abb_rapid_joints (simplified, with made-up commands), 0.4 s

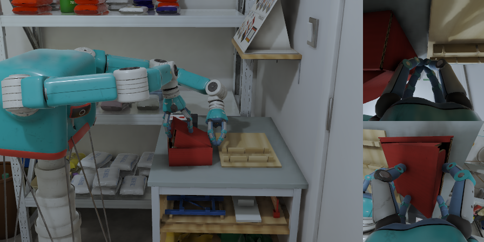R joints 99 19 -78 83 84 -82 -59, 471 51 111, 22 4 -98, -79 59 -15, 91, tips 0 -52 123, 53 0 123, 0 52 123, -52 0 123. L joints 77 36 -71 58 119 -59 -107, 606 82 51, 4 -65 -76, 67 58 -46, 1, tips 0 7 123, 7 0 123, 0 -7 123, -7 0 123. Torso joints 354. Base. Camera 620 -1367 608, -9 95 -31, 100 10 0
T_ROB_R: MoveAbsJ [99.0,18.7,-78.4,83.3,83.6,-81.8,-58.7], v10, fine, tool0;
T_ROB_R: g_MoveTo 90.8;
T_ROB_R: Set_thumb [0.0,-51.7,123.1];
T_ROB_R: Set_index [52.6,0.0,123.0];
T_ROB_R: Set_middle [0.0,52.5,123.0];
T_ROB_R: Set_ring [-51.6,0.0,123.2];
T_ROB_L: MoveAbsJ [77.5,36.0,-71.4,57.7,119.2,-59.3,-107.2], v10, fine, tool0;
T_ROB_L: g_MoveTo 1.1;
T_ROB_L: Set_thumb [0.0,7.2,122.5];
T_ROB_L: Set_index [7.5,0.0,122.7];
T_ROB_L: Set_middle [0.0,-7.3,122.9];
T_ROB_L: Set_ring [-7.5,0.0,122.6];
Set_torso [353.8];
Set_base [0.0,0.0,0.0];

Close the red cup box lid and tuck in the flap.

T_ROB_R: MoveAbsJ [99.0,19.6,-79.9,87.4,79.1,-80.3,-54.7], v50, fine, tool0;
T_ROB_R: g_MoveTo 88.3;
T_ROB_R: Set_thumb [0.0,-51.9,123.0];
T_ROB_R: Set_index [50.2,0.0,123.3];
T_ROB_R: Set_middle [0.0,49.8,123.0];
T_ROB_R: Set_ring [-52.1,0.0,123.2];
T_ROB_L: MoveAbsJ [77.5,36.1,-71.4,57.9,119.1,-59.2,-107.1], v10, fine, tool0;
T_ROB_L: g_MoveTo 0.0;
T_ROB_L: Set_thumb [0.0,4.2,120.1];
T_ROB_L: Set_index [3.2,0.0,120.4];
T_ROB_L: Set_middle [0.0,-2.4,120.4];
T_ROB_L: Set_ring [-3.2,0.0,120.3];
Set_base [-0.1,0.0,0.0];
